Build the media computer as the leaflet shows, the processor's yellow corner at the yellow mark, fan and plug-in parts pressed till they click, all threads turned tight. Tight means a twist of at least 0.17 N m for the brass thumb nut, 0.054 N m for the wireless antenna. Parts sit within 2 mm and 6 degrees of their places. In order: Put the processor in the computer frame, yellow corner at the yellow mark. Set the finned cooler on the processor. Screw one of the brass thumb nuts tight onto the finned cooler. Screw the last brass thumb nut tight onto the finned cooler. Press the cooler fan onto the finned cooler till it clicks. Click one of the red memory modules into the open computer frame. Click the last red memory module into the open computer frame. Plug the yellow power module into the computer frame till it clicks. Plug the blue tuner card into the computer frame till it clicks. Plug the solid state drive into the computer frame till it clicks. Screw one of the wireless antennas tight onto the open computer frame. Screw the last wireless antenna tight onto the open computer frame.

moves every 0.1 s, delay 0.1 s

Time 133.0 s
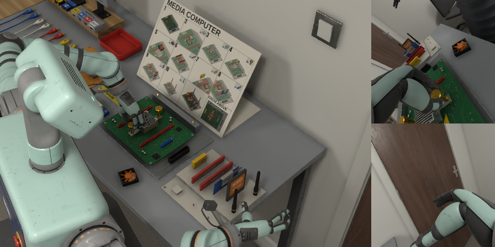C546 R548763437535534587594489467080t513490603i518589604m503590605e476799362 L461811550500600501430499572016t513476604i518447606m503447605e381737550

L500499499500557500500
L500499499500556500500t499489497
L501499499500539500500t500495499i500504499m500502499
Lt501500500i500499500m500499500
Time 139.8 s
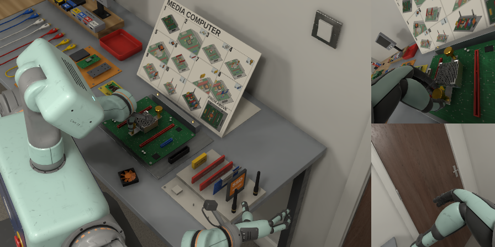C546 R548763437535535587594489467080t513490603i518589604m503590605e477799362 L461811551502600499502499400019t512478605i517445606m503446606e387782525

Lt501494498i500503499m500501499
Lt501489498i500506498m501502499
L500499498500504501500t501486497i500508498m501503499
L500499499500523500500t501489498i500506499
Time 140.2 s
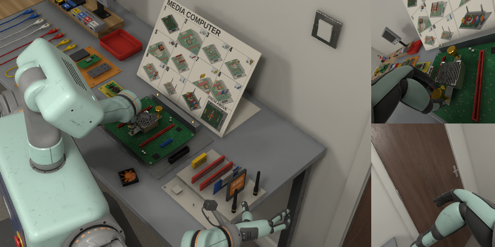C546 R548763437535534587594489467080t513490603i518589604m503590605e477799362 L461811551500600500512500401017t513476604i518446605m503447605e392786522

L500499500499543500500i500507498m500504498
L499499500499553501500t501488497m500505498
L499499499499556500500t501486496i499508497
L500499498499557500500
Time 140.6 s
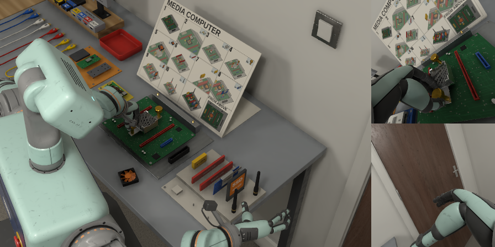C546 R548763437535534587594489467080t513490603i518589604m503590605e477799362 L461811551499600500459500409016t513476605i518446606m503448605e377765536

L500499498500556500500t501486496i499509497
L500499498499549499500
L500500497499543499500
L500499497499538500500
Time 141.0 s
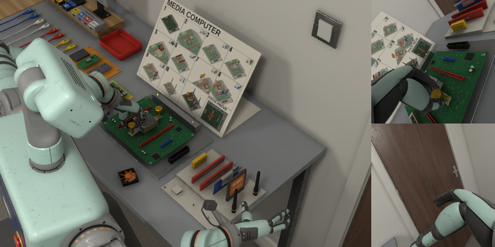C546 R548763437535534587594488467080t513490603i518589604m503590605e477799362 L461811550499600500403499474016t512475605i517446605m503447606e372738545

L499499499500533500500
L500499501500529500500i500507498m501507497e510497505
L500499500500528500500e496521498
L499499499499532499500
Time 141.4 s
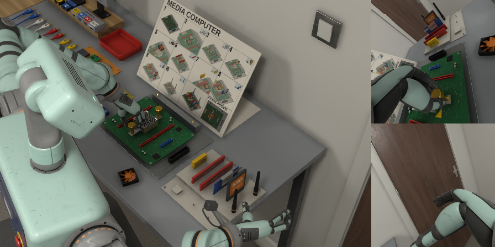C546 R549763437535534587594489467080t513490603i518589604m503590605e477799362 L461811550499600501403499523016t514476605i518446605m503448605e380725550

L499499499499543500500
L500499499499552500500
L500499498499556500500
L500499498500556500500
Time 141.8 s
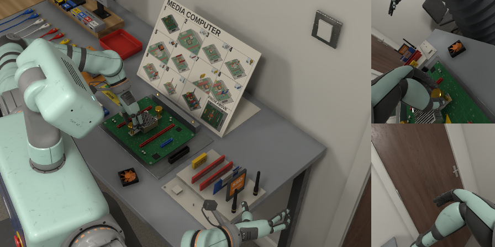C546 R548763437535535587594489467080t513490603i518589604m503590605e477799362 L461811550500600500438500579016t514475605i518446605m503447605e383739550

L500499498500556500500
L500499498500549501500t499491498i499505499m500504499
L499499498501527501500t500498500i500501500m500501500
L499499498501501500500t499500500i500499500m500499500
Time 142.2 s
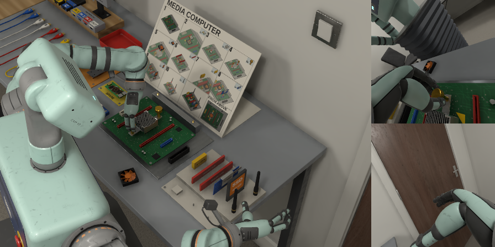C546 R548763438535535587594489467080t513490603i518589604m503590605e477799362 L461811551500600500508500600016t514476605i518446605m503448605e399746553

L499499498500473500500t499501500i500498500m500498500
L499499498500453501500t499501500i500497500m500497500
L499499499500446501500t500501499i500497500m500497500
L500498499501444500500t501503499i500497500m500496500
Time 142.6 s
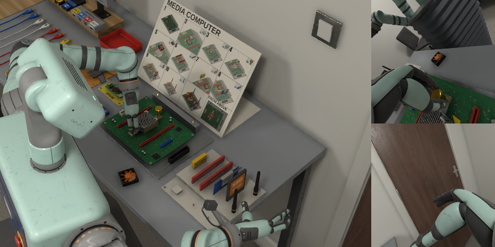C546 R548763437535534587594489467080t513490603i518589604m503590605e476799362 L461811550499600500463500593022t513479605i518444605m503445605e393745552

L500498499501444499500m500496500e468472493
L500498499501448499500t500502500
L501498499500457499500t499500500
L501498499500466499500
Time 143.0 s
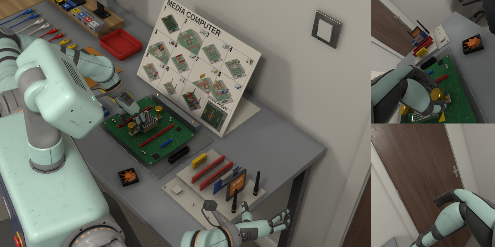C546 R548763437535534587594489467080t513490603i518589604m503590605e477799362 L461811550499600501408498538027t514481604i518441605m503441605e379733550

L500499498500470499500
L500498496499470499500e491505495
L500498496499466499500e478533486
R499498498 L499498500501461500500e475550480
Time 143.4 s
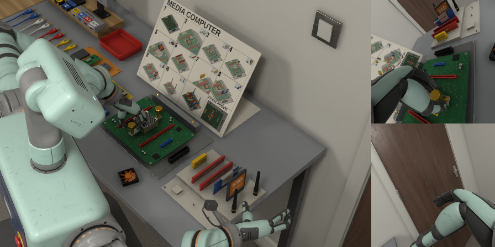C546 R548763437535535587594489467080t513490603i518589604m503590605e477799362 L462811549499600499400499492027t513481604i518441605m503441605e377727549

L499497503502454500500
L500498502502448500500
L501498501501445500500
L501498500501445500500t500499500i500501500m500502500
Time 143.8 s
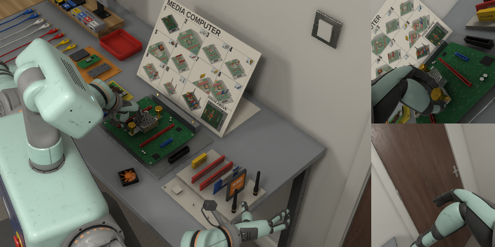C546 R548762437535534587594489467080t513490603i518589604m503590605e477799362 L461811550500600499431499428027t513481604i518441605m503441605e371752540

L500498499501444501500t500495500i500505500m500506500
L500498498501444501500
L501498498501461501500t500495500i500505500m500506500
L501498498501484502500t500501500i500506500m500506500
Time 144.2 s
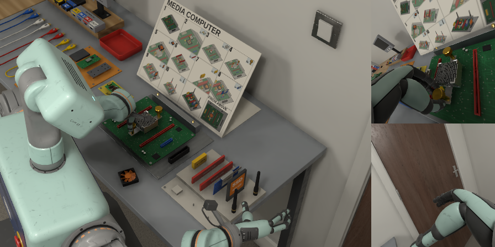C546 R548763437535535587594489467080t513490603i518589604m503590605e477799362 L461811551501600499505499400020t512478605i518445606m503446606e386781526

L500499498501496502500i500501500m500506500
Lt501496499i500503499m501501499
L500499498500516500500t501490498i499506498m501502498
L501499498499540500500t501487497i499508497m501503497
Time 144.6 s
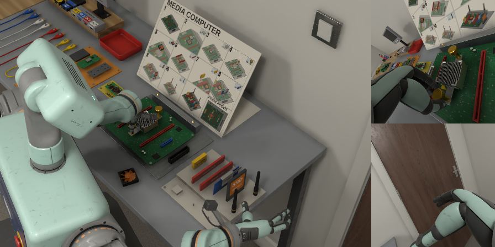C546 R548763437535534587594489467080t513490603i518589604m503590605e477799362 L461811551500600501510501401018t513478604i518446606m503448606e393787520

L500499499499553500500t501491498i499507498m500504498
L499499498499556500500t501490498i500508498
L500499498500557500500t500489497
L500499497500557500500t499488497i500510497
